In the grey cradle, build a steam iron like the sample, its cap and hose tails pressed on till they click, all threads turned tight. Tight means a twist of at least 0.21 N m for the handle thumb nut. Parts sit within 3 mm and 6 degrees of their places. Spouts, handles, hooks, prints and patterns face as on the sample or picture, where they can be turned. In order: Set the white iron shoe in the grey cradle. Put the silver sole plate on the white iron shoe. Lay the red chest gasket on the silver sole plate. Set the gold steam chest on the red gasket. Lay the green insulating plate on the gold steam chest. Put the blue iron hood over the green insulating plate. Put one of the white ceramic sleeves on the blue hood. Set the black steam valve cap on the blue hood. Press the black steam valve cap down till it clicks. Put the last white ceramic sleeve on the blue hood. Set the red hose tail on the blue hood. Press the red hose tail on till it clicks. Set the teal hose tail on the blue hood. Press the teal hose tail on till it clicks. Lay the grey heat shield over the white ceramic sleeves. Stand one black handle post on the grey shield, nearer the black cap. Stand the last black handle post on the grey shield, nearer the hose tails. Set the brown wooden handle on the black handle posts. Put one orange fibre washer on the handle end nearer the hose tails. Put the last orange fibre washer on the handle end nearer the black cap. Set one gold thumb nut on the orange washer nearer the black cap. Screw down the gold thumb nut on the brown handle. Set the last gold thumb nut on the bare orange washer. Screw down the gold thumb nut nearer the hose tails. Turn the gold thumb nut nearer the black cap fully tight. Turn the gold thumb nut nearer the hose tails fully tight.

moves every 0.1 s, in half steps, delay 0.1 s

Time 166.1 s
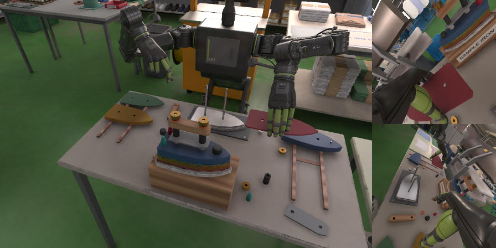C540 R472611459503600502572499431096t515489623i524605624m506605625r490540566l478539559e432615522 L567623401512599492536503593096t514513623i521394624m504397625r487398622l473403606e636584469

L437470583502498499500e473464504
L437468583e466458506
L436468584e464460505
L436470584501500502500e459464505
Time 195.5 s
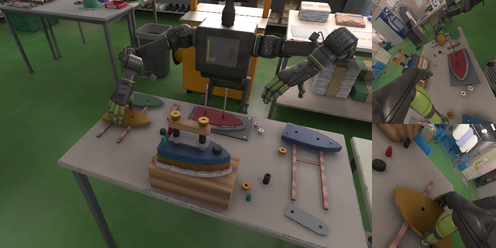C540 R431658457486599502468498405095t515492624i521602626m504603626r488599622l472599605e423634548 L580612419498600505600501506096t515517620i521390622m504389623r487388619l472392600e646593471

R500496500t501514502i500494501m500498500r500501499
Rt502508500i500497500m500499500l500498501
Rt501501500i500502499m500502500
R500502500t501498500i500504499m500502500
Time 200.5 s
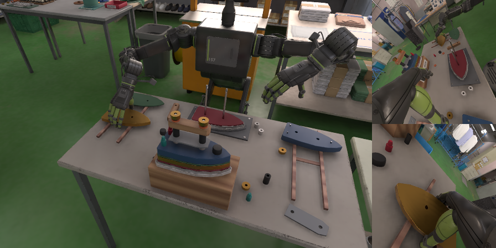C540 R430663456485599502468497405096t516488623i521607624m504603625r487603622l472599605e423635549 L580612419498600505600501506096t515517620i521390622m504389623r487388619l472392600e646593471

R499486503
R499488503t499508502m500498500
R499488503t499512503i500489503m500495500l500499501
Rt499516504i500487502m500493500l500496502
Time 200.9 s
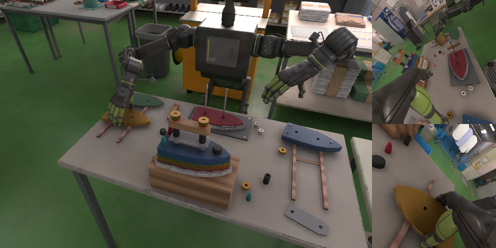C540 R430661456485599502468497405096t515488623i521603625m504603625r487602622l472599605e423635549 L580612419498600505600501506096t515517620i521390622m504389623r487388619l472392600e646593471

Rt499517504m500493500r501497500
Rt499519504
Rt499521504m500493500
Rt499510502i500495501m500497500r500498501
R501500502t500499500i500500501m500499500r499500500l500501500
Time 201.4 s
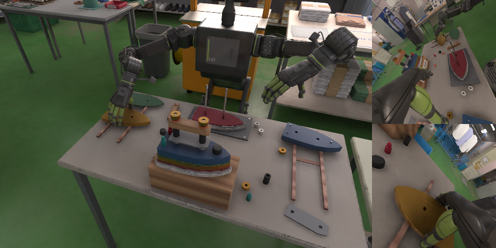C540 R430661456485599502468497405096t515488623i521600625m504601625r488602622l472595607e423635549 L580612419498600505600501506096t515517620i521390622m504389623r487388619l472392600e646593471

Rt500497499i500502500m500502500r500502500
R501502502t500496499i500503500m500504500r500504500l500503499
Rt501494497i500509496m500511497r500511496l500510494
Rt500492496i500511495r500508497l500516490
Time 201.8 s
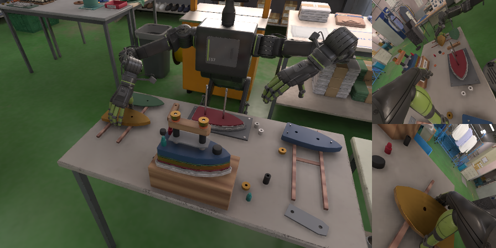C540 R430662456485599502468497405096t515484622i521605624m504605625r487605622l472598606e423635549 L580612420498600505600501506096t515517620i521390622m504389623r487388619l472392600e646593471

Rt500496497l500512492
Rt500500499i500502498m500501499
Rt500503501i500499500l500501499
hold
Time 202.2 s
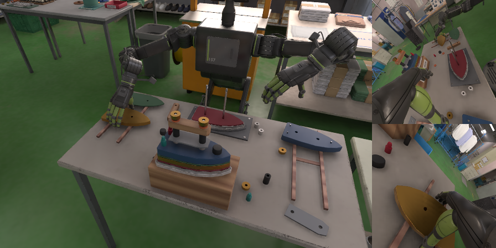C540 R430662456485599502468497405096t515479619i521613620m504612622r487612619l472611597e423635549 L580612419498600505600501506096t515517620i521390622m504389623r487388619l472392600e646593471

Rt500502500l500499501
R501498502499500498500
R503498501497500495500
R504502502499500494500i500499500
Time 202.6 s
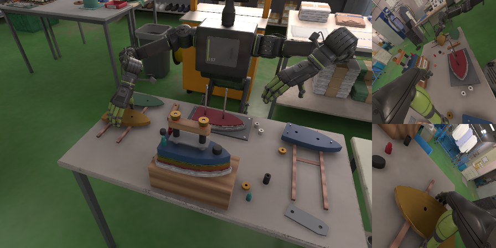C540 R430662456486599501468497405096t515482619i521612620m504612622r487612619l472610598e423635549 L580612419498600505600501506096t515517620i521390622m504389623r487388619l472392600e646593471

R504506502499500494500
R503508501
R501504502499500498500
hold
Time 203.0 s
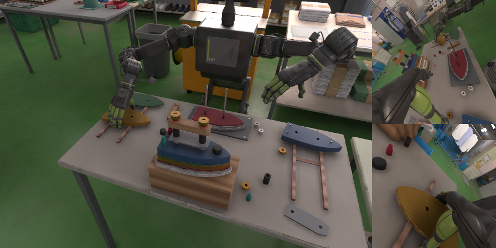C540 R431664456490599500468497405096t515482619i521611620m504612622r487612619l472610598e423636550 L580612419498600505600501506096t515517620i521390622m504389623r487388619l472392600e646593471

R501498502
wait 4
Rt500510505i500491505m500489504r500488503l500488507
hold
Rt500510504i500489504m500490503r500490502
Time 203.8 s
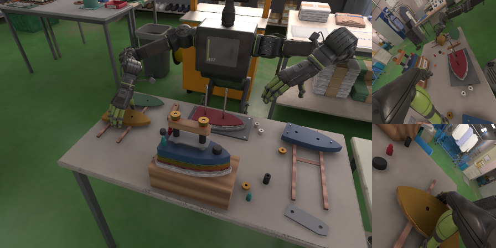C540 R431664456490600500468497405096t515483621i521610622m504610623r487610620l472608600e423636550 L580612419498600505600501506096t515517620i521390622m504389623r487388619l472392600e646593471

Rt500504501i500498501m500499500r500499500l500499501
Rt501512504i500495502r500499500
Rt500519504i499493502m500498500r500497501
Rt500520504i499489503m500497500
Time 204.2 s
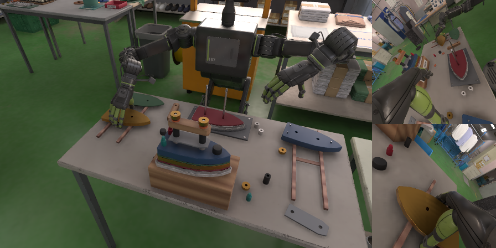C540 R431663456490599500468497405096t515485622i521609623m504603625r487603621l472600605e423636550 L580612419498600505600501506096t515517620i521390622m504389623r487388619l472392600e646593471

Rm500495501r500497501
Rt501523507i500490503r500497501
hold
hold
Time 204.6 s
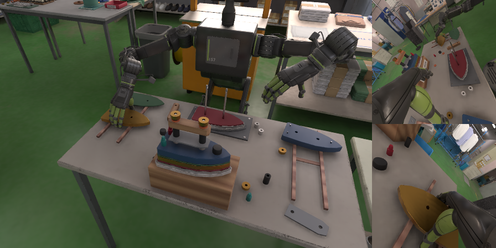C540 R431663456490600501468497405096t515483620i521609623m504605625r487606621l472600605e423636550 L580612419498600505600501506096t515517620i521390622m504389623r487388619l472392600e646593471

hold
R501500502
R499498503
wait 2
R501498502
R501494502t498520505i500488504m500492501r501496501
R501492502
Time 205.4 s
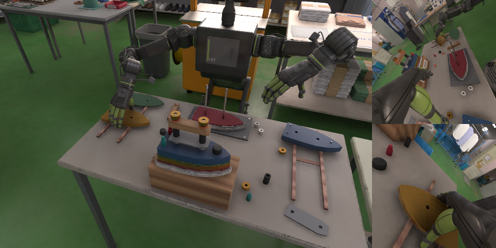C540 R431663456490600501468498405096t516485621i521609622m504605625r487606621l472600605e423636550 L580612419498600505600501506096t515517620i521390622m504389623r487388619l472392600e646593471

R501488502
R501492502t499515504i500490503r501495501
R501490502
R501488502
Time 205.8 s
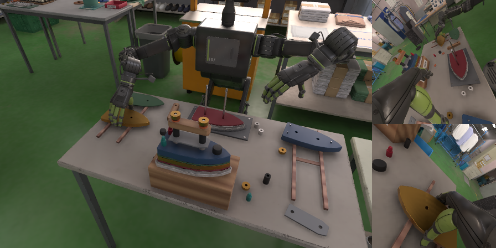C540 R431662456490600501468498405096t515489622i521607623m504605625r488606621l472600605e423635550 L580612419498600505600501506096t515517620i521390622m504389623r487388619l472392600e646593471

R501488502m501491501
Rt498515503r500495501
hold
hold
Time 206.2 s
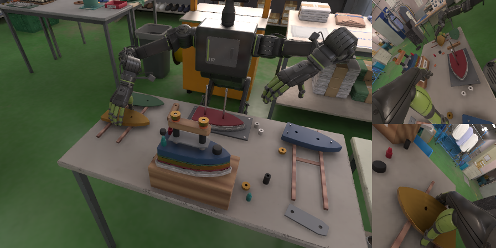C540 R431661456490600501468498405096t515490623i521605624m504604626r488605621l472600605e423635550 L580612419498600505600501506096t515517620i521390622m504389623r487388619l472392600e646593471

R499492503
R499488503
R499484503
R501482502t499516505i500490503m500488500r500495501l500498501
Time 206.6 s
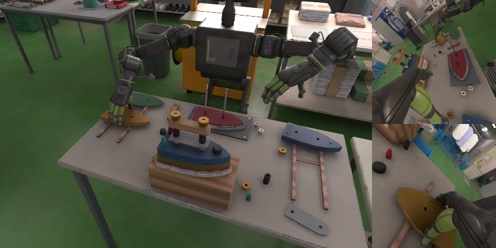C540 R431659456490600501468498405096t515491622i521604624m504604626r488604621l472600605e422634549 L580612419498600505600501506096t515517620i521390622m504389623r487388619l472392600e646593471

R501480502t500516505m500488500r500498500l501497502
R501482502t500510504i500494502l501496502
R498490501t501505501i499497500m500499499r499500500l501500500
Rt501503500i499497500m500501500r500499500l500502499
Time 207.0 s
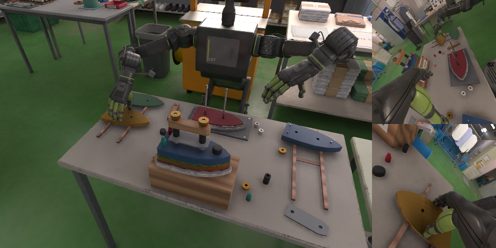C540 R431656456490600500468497405072t514507627i521595627m504592626r488600622l473596607e422633548 L580612420498600505600501506096t515517620i521390622m504389623r487388619l472392600e646593471

Rt501486497i500506498m500506500
Rt500488498i500506499m500504500r500498500
R501498502t500497500i500501500m500501500
Rt500511501i500494501m500497500
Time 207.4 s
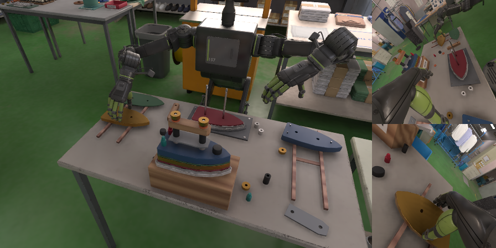C540 R431655456490600500468497405084t515498626i521598626m504596626r488599622l473598606e422633549 L580612419498600505600501506096t515517620i521390622m504389623r487388619l472392600e646593471

Rt500507501i500497500m500500499r500502499l499502499
Rt500491497i500509497m500510498r500509498l499508496
Rt500476493i500518494m500518496r500515496l500511493
Rt500477492i500517493m500517496r500514496
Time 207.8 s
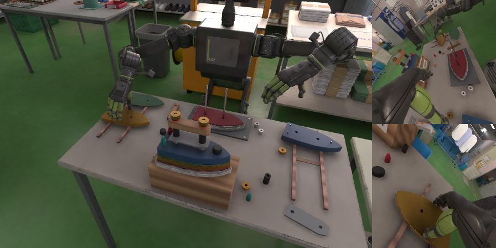C540 R431655456490600500468497405079t515503626i521597626m504597625r487601621l472601604e422633548 L580612419498600505600501506096t515517620i521390622m504389623r487388619l472392600e646593471

Rt500485494r500508497l500507495
hold
hold
hold
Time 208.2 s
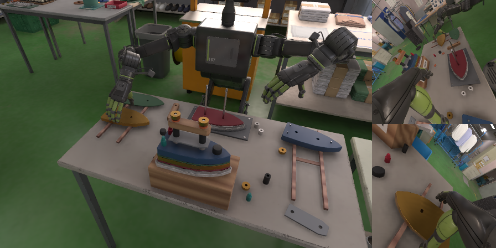C540 R431655456490600500468497405096t515480619i521613619m504614621r487615617l472611597e422633548 L580612419498600505600501506096t515517620i521390622m504389623r487388619l472392600e646593471

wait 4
R498502501500502500500
R497508499500504500500
R497518499500506500500
R498526501
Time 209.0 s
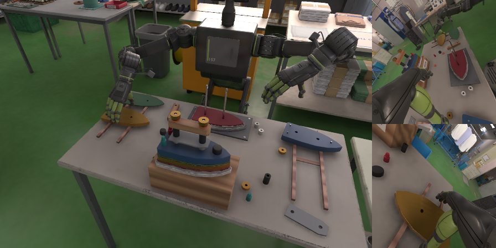C540 R431656456490600500467497406096t515480618i521614619m504614621r487615617l472612597e423634548 L580612419498600505600501506096t515517620i521390622m504389623r487388619l472392600e646593471

R499526503
R499520503
R501510502
R501506502
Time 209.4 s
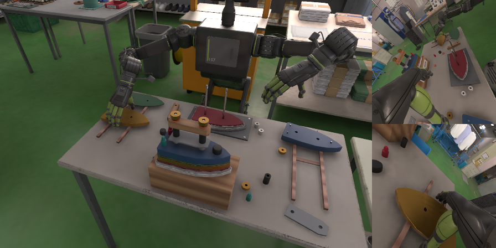C540 R430662456490600501465497406096t515480618i521614619m504614621r487615617l472612597e423636549 L580612419498600505600501506096t515517620i521390622m504389623r487388619l472392600e646593471

hold
hold
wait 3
Rt500506503i500494504m500492504r500492505l500492505
Rt500510506i500490506m500488505r500488505l500490507
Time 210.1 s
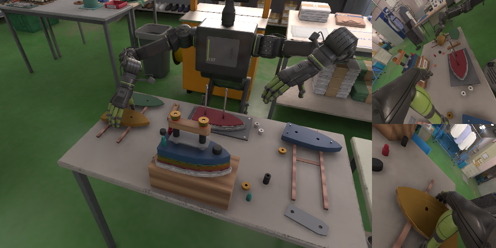C540 R430663456490600501465497406096t515480618i521614619m504614621r487615617l472612597e423636549 L580612419498600505600501506096t515517620i521390622m504389623r487388619l472392600e646593471

Rt500511505i500489505m500488503r500488504l500490506
Rt500510503i500488503m500490501r500490501l500493504
Rt501500500i500501500r500495500
Rt500511503i500498501m500497501r500499500l500499501
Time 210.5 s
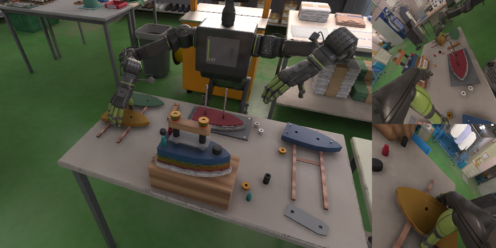C540 R430663456490600501465497406096t515487623i521603624m504602625r487602622l472600605e423636549 L580612419498600505600501506096t515517620i521390622m504389623r487388619l472392600e646593471

Rt500529505i500489503m500494501r500496501
Rt500546503i500476505m500489501r500495501
Rt501547502i499475505
hold
Rr501494501
hold
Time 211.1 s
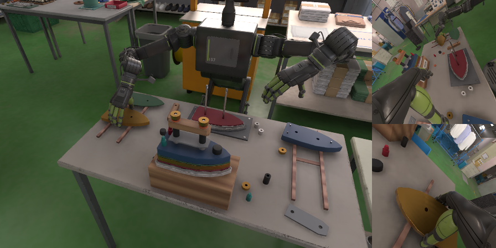C540 R430662456490600500465497406096t515489623i521606624m504600626r487601622l472599605e423636549 L580612419498600505600501506096t515517620i521390622m504389623r487388619l472392600e646593471

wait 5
R499502503
hold
hold
Rt501548501i500474504m500488500
hold
hold
R501502502500500500500
hold
hold
R501500502
R501498502
R501496502
R501494502
R500490500
R500486500
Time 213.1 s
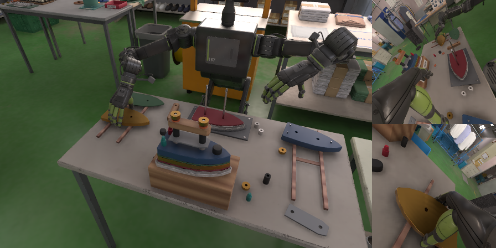C540 R430662456490600500465497406096t515489623i521606624m504600626r488601622l472599605e423636550 L580612419498600505600501506096t515517620i521390622m504389623r487388619l472392600e646593471

R500484500
R501482502
R499486503
R499484503
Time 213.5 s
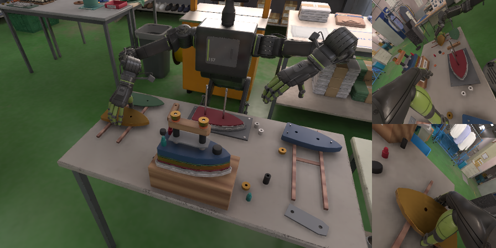C540 R430661456490600500465497406096t515490623i521603625m504601626r488602622l472599605e423635549 L580612419498600505600501506096t515517620i521390622m504389623r487388619l472392600e646593471

hold
R501494502i499479503m501486500r500492501
hold
hold
hold
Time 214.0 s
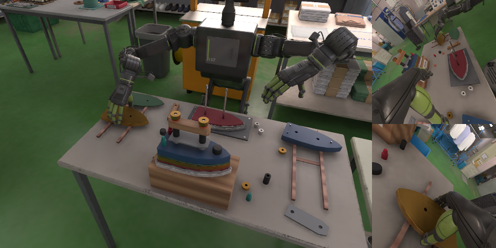C540 R430659456490599500465496406094t516492624i521601626m504601626r488598622l472599605e423635549 L580612419498600505600501506096t515517620i521390622m504389623r487388619l472392600e646593471

R501502502t500523503i500490502m500492500r500497500
R501506502t500501500i500501500m499500500r500501500
R501510502t500498500i500503499m500502500r500503500l500502499
R501512502t500497500i500505499m500505500r500505500l500503498
R500510500t500494498i500512494m500511496r500513496l501507496
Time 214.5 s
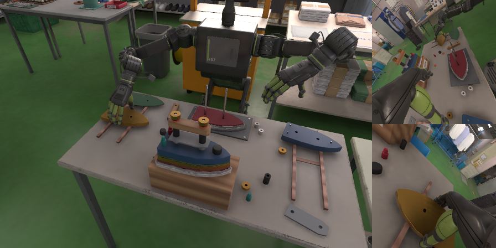C540 R430660456490599499465496406096t516487623i521602625m504602626r487601622l472600605e423635549 L580612420498600505600501506096t515517620i521390622m504389623r487388619l472392600e646593471

R499506503t500490494i500516491m500511495r500514495l500511492
Rt499490493i500508495
Rt499495496i500502499
Rt502500500
